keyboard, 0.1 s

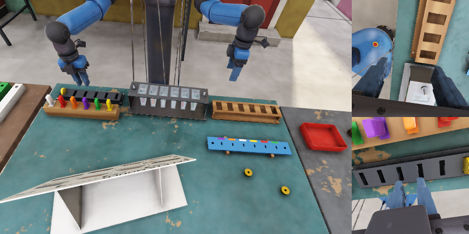R -355 593 636, 9 100 0, -99 9 4, 23. L 276 497 651, 0 100 0, -6 0 -100, 72. Base. Camera 692, 6 78 62, 100 -8 0

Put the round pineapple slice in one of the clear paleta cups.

R> a21 f5 w2
